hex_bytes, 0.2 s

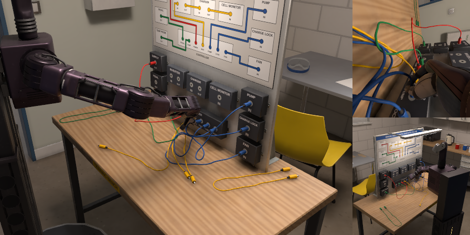R 76 668 1274, 50 78 37, -60 0 80, 0, tips 12 35 103, 15 42 104, 6 36 55, -8 33 50, -18 34 45. Base. Camera 1568, 0 45 89, 100 0 0

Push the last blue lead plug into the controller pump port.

7DE7FF815800800800FFF7F47CA8287F18388278008008527F480C8287FD7F9822800800800
